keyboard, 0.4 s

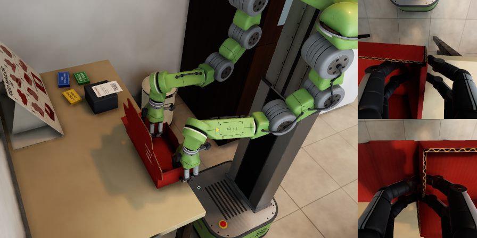R -11 1028 948, -12 99 -10, 48 -3 -88, 0, tips 18 1 143, 18 14 144, -18 7 142, -18 -7 142. L 126 1026 764, -5 99 9, 47 10 -88, 27, tips 19 22 147, 18 -21 147, -18 -23 146, -18 21 147. Base. Camera 1062, 8 70 71, 99 -11 0

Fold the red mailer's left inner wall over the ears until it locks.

R> d6 f6 w3 i2 l3 L> x2
